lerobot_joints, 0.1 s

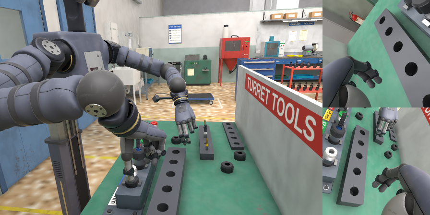R joints 40 70 -31 83 109 -86 -70, 482 -427 229, 0 0 -100, 26 97 0, 60, tips 15 9 125, 23 84 126, 6 84 126, -10 40 66, -21 39 60. L joints 68 22 -85 95 59 -49 -9, 524 -57 134, 26 4 -97, -17 99 -1, 42, tips 15 -18 124, 24 -75 125, 6 -75 125, -10 -40 66, -21 -39 60. Torso joints 812. Base. Camera 646 -811 494, -27 92 -29, 96 27 -4
{"right_j1.pos": 40.1, "right_j2.pos": 70.3, "right_j3.pos": -30.7, "right_j4.pos": 83.4, "right_j5.pos": 108.6, "right_j6.pos": -86.1, "right_j7.pos": -69.8, "right_grip.pos": 62, "right_thumb_x.pos": 14.6, "right_thumb_y.pos": 9.1, "right_thumb_z.pos": 124.5, "right_index_x.pos": 23.4, "right_index_y.pos": 83.7, "right_index_z.pos": 125.6, "right_middle_x.pos": 6.0, "right_middle_y.pos": 83.7, "right_middle_z.pos": 125.6, "right_ring_x.pos": -9.6, "right_ring_y.pos": 40.2, "right_ring_z.pos": 65.9, "right_little_x.pos": -21.3, "right_little_y.pos": 39.3, "right_little_z.pos": 59.5, "left_j1.pos": 67.5, "left_j2.pos": 22.1, "left_j3.pos": -85.5, "left_j4.pos": 95.1, "left_j5.pos": 59.3, "left_j6.pos": -48.8, "left_j7.pos": -8.8, "left_grip.pos": 44, "left_thumb_x.pos": 14.9, "left_thumb_y.pos": -18.4, "left_thumb_z.pos": 124.3, "left_index_x.pos": 23.9, "left_index_y.pos": -75.3, "left_index_z.pos": 125.2, "left_middle_x.pos": 6.4, "left_middle_y.pos": -75.3, "left_middle_z.pos": 125.2, "left_ring_x.pos": -9.8, "left_ring_y.pos": -40.1, "left_ring_z.pos": 66.2, "left_little_x.pos": -21.1, "left_little_y.pos": -38.9, "left_little_z.pos": 59.8, "t1.pos": 812.5, "forward.pos": 0.0, "left.pos": 0.0, "turn_left.pos": 0.0}

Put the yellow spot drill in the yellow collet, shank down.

{"right_j1.pos": 40.3, "right_j2.pos": 70.3, "right_j3.pos": -30.7, "right_j4.pos": 83.4, "right_j5.pos": 108.6, "right_j6.pos": -86.3, "right_j7.pos": -69.7, "right_grip.pos": 62, "right_thumb_x.pos": 14.7, "right_thumb_y.pos": 9.2, "right_thumb_z.pos": 124.5, "right_index_x.pos": 23.4, "right_index_y.pos": 83.1, "right_index_z.pos": 125.6, "right_middle_x.pos": 6.0, "right_middle_y.pos": 83.6, "right_middle_z.pos": 125.5, "right_ring_x.pos": -9.7, "right_ring_y.pos": 40.1, "right_ring_z.pos": 65.5, "right_little_x.pos": -21.0, "right_little_y.pos": 39.2, "right_little_z.pos": 58.8, "left_j1.pos": 68.1, "left_j2.pos": 26.8, "left_j3.pos": -85.6, "left_j4.pos": 92.5, "left_j5.pos": 63.8, "left_j6.pos": -46.0, "left_j7.pos": -12.3, "left_grip.pos": 43, "left_thumb_x.pos": 15.0, "left_thumb_y.pos": -18.4, "left_thumb_z.pos": 124.3, "left_index_x.pos": 23.8, "left_index_y.pos": -75.3, "left_index_z.pos": 125.2, "left_middle_x.pos": 6.4, "left_middle_y.pos": -75.8, "left_middle_z.pos": 125.1, "left_ring_x.pos": -9.8, "left_ring_y.pos": -40.0, "left_ring_z.pos": 66.1, "left_little_x.pos": -20.9, "left_little_y.pos": -39.2, "left_little_z.pos": 59.5, "t1.pos": 811.4, "forward.pos": 0.0, "left.pos": 0.0, "turn_left.pos": 0.0}
